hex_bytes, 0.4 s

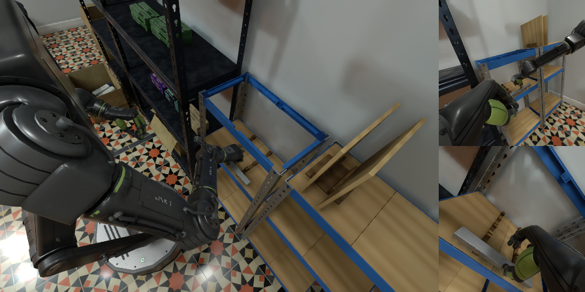R 103 770 451, 22 97 4, 77 -20 61, 41, tips 15 19 124, 24 75 125, 6 75 125, -10 40 66, -22 39 59. L -266 604 445, 44 81 -38, -89 34 -30, 0, tips 14 -42 123, 22 -51 126, 4 -49 125, -12 -51 122, -28 -53 110. Base. Camera 828, 4 83 56, 100 -5 0

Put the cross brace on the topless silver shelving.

8167B29097EF7E57F5936800800800800800800800800800800800800800800800800800800800800800FFF800800800800800800800800800800800800800800800800800800
